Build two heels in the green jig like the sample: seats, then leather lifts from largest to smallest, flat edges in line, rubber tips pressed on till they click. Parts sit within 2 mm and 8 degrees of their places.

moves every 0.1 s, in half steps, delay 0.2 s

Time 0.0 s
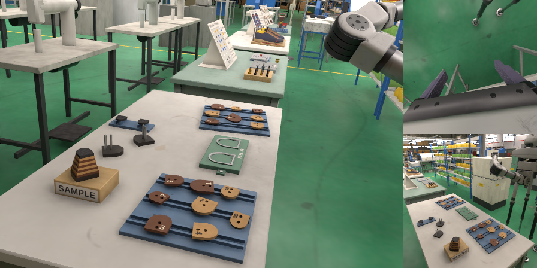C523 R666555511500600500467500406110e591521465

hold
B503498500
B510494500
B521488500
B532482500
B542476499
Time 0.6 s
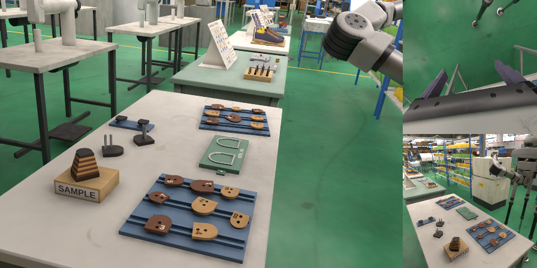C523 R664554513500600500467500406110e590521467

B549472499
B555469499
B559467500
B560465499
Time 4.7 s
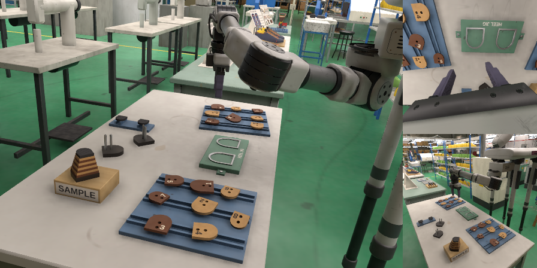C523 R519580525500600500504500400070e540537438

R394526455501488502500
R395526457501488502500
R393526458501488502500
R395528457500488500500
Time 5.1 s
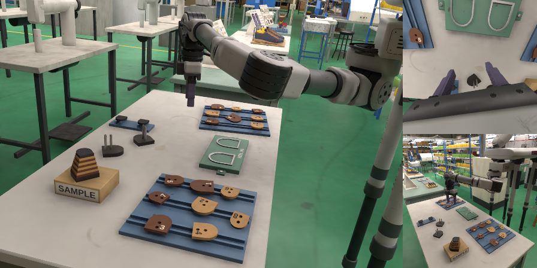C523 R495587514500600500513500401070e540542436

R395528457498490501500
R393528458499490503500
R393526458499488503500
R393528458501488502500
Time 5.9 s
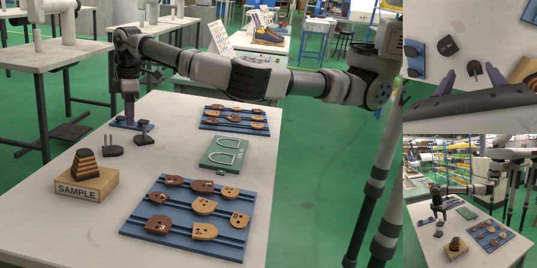C523 R452598495501600500529500404070e532548453

R470528493499498503500
R489516501
hold
R499500503
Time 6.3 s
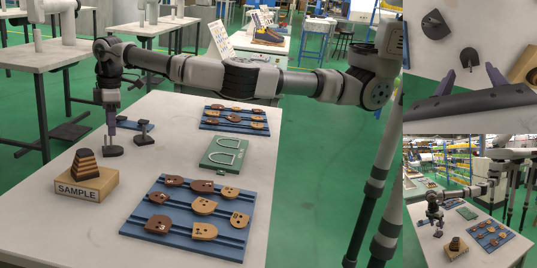C523 R444604492500600500532500405070e529550460

hold
hold
R501510502
R501522502
R500544500
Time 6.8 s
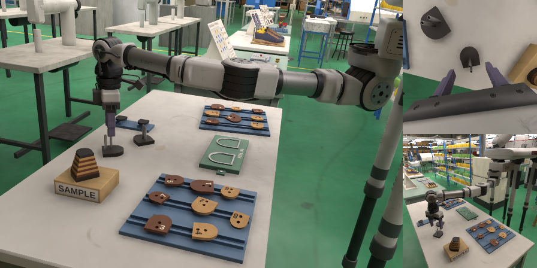C523 R444604492499600500532500405070e529550460

R500558500
R500562500499498498500
R500552500
R500538500500500500500
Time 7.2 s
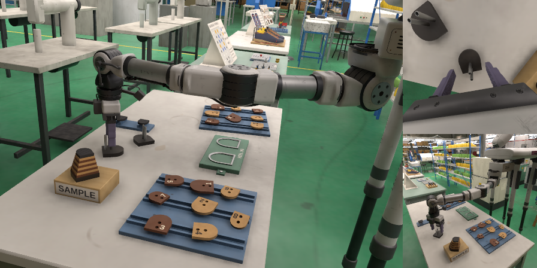C523 R444615492500600500532500405070e529555460

R500526500
R500514500
hold
hold
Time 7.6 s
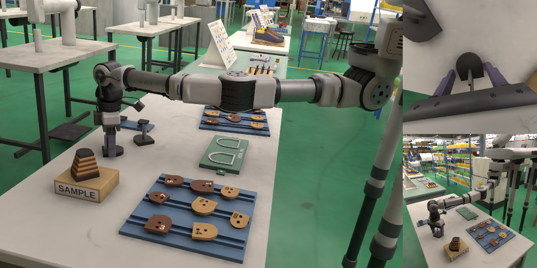C523 R444621492500600500532500405070e529558461

R500498500500500500478
hold
R500500500
hold
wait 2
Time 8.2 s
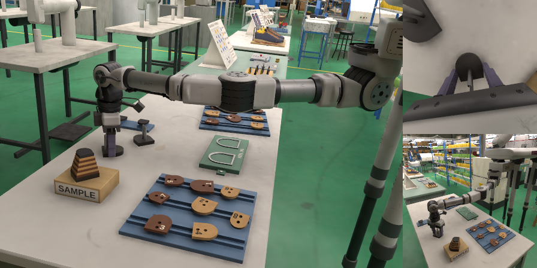C523 R444621492500600500532500405057e529558461

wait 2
R500488500
R502474499500496500500
R506456499500478500500
R518448500500456500500
R544456498500436500500
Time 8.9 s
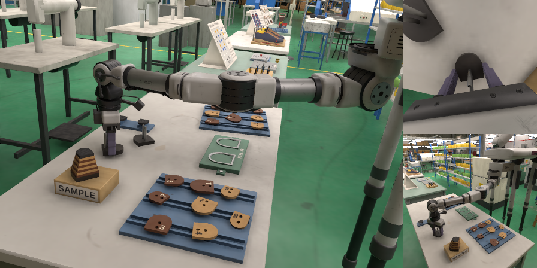C523 R444618492500600500533500406057e529557460

R572474497501424497500
R592490496501420497500
R599494496501420497500
R602498497501420497500e545506416
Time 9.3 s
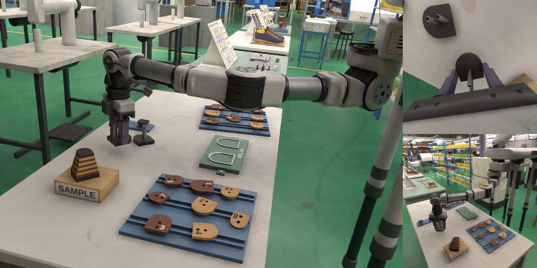C523 R453610492499600500568500426057e533553449

R602498497501420497500e542510429
R600498498499418498500
R599498496499418498500
R601498495501420497500
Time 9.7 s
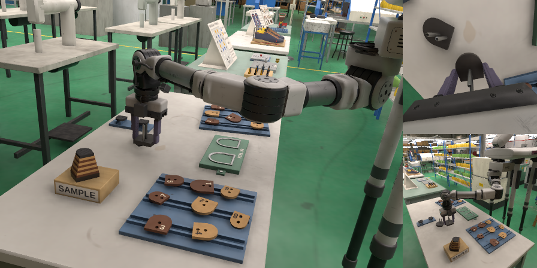C523 R475610491500600500598500481057e544554429

R601498495501420497500
R600498498501418497500
R600498498499418498500
R600498498499420498500
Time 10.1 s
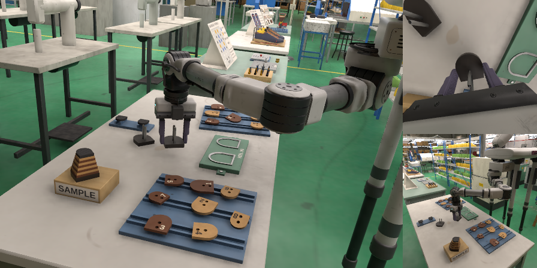C523 R493609490500600500595500531057e551553420

R599498496499420498500e542504463
R597498497502422499500e544506467
R590500496502426499500
R571510498499442498500
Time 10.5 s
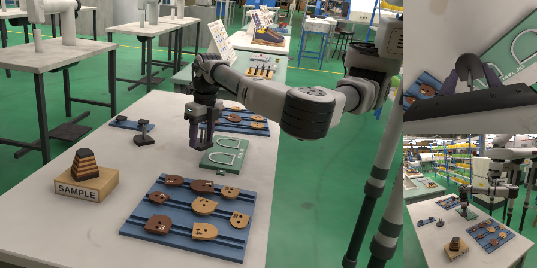C523 R514609490500600499563501578057e560553412

R547518499499462498500
R522522500499480498500
R509518500
R503512501
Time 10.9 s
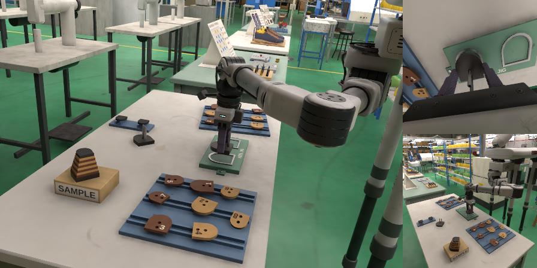C523 R529611489500600500525500597057e567554407

R501506502
R498502501
hold
hold
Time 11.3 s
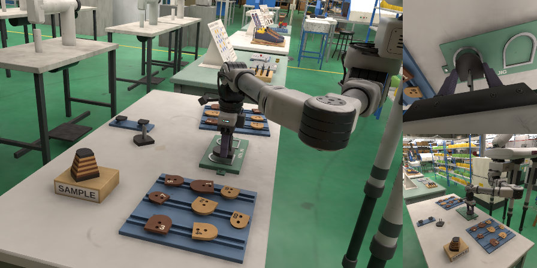C523 R530613489500600500523500597057e567555407

R500500500
hold
R497502499
R495504498
R495506498
R497510499
R500512500
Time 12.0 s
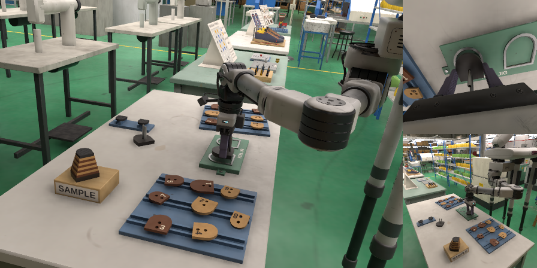C523 R529614489500600500523500597057e566555407

R500512500
R500512500
R500512500
hold
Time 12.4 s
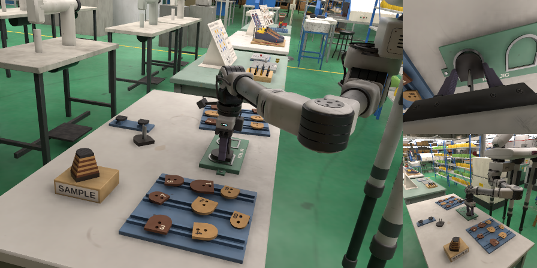C523 R529616489500600500523500597057e566556407

hold
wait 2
R500502500502500499510
hold
R500502500500500500500
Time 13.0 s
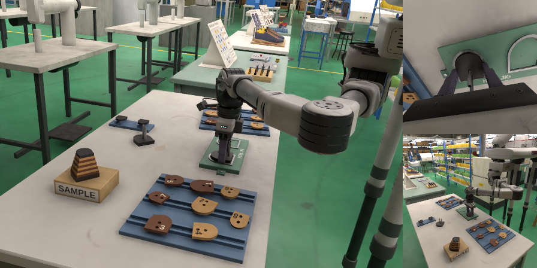C523 R529617489500600500523500597057e567557407

hold
hold
hold
hold
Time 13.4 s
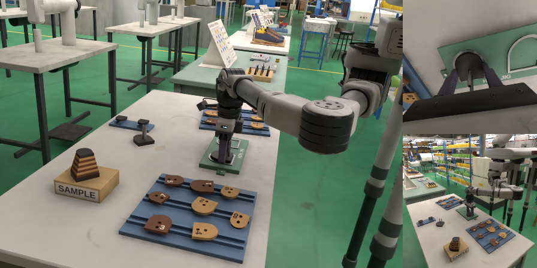C523 R529618489500600500523500597057e567557407

hold
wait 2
R500486500
R500470500500502500500
R500444500500510500500
